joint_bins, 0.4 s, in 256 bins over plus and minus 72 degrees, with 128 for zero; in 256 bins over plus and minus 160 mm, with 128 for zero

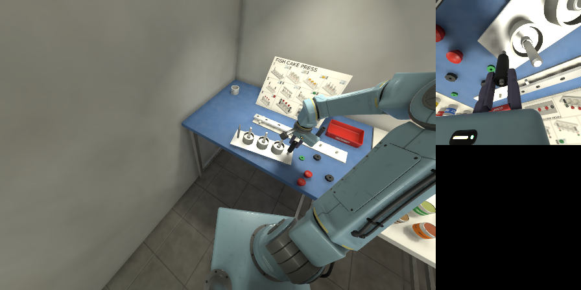R joints 49 30 47 117 -44 52 48, 483 -98 110, 1 1 -100, 72 69 1, 21. Torso joints 507. Camera 14 194 637, 61 8 -79, 13 -99 0

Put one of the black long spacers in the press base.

125 133 124 131 124 121 136 0 128
